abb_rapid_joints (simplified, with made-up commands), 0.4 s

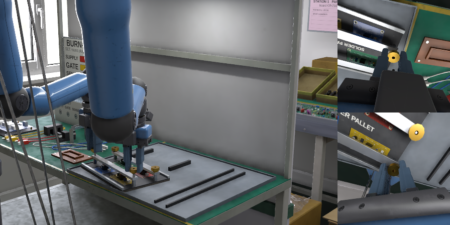R joints -40 9 88 0 -97 -170, 397 51 70, 0 0 -100, 49 -87 0, 24. L joints 10 0 98 0 -98 169, 435 281 70, 1 0 -100, 1 100 0, 24. Torso joints 830. Base. Camera -534 -978 572, 70 67 -24, 69 -72 0
T_ROB_R: MoveAbsJ [-40.0,9.1,87.8,0.1,-96.9,-169.6], v10, fine, tool0;
T_ROB_R: g_MoveTo 23.9;
T_ROB_L: MoveAbsJ [10.4,0.5,98.1,0.0,-98.2,168.8], v10, fine, tool0;
T_ROB_L: g_MoveTo 23.9;
Set_torso [830.4];
Set_base [0.0,0.0,0.0];

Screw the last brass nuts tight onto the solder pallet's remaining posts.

T_ROB_R: MoveAbsJ [-40.0,9.3,86.1,0.1,-95.4,-169.6], v20, fine, tool0;
T_ROB_R: g_MoveTo 19.1;
T_ROB_L: MoveAbsJ [10.4,0.6,96.6,0.0,-96.9,168.8], v20, fine, tool0;
T_ROB_L: g_MoveTo 19.1;
Set_base [0.0,0.1,0.0];
